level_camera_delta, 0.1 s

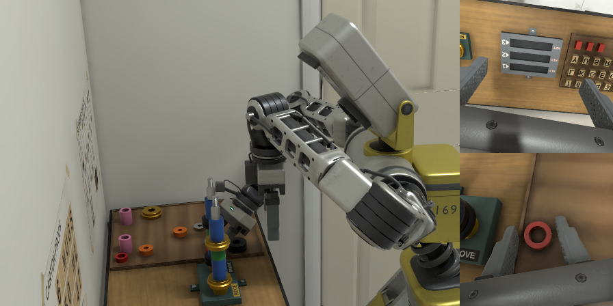R -88 917 1655, -65 70 -31, -43 0 90, 45. L 47 623 1221, 0 100 0, 1 0 -100, 110. Base. Camera 945, -2 37 93, 100 5 0

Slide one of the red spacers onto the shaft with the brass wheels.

R500500500500500500476 B500500500
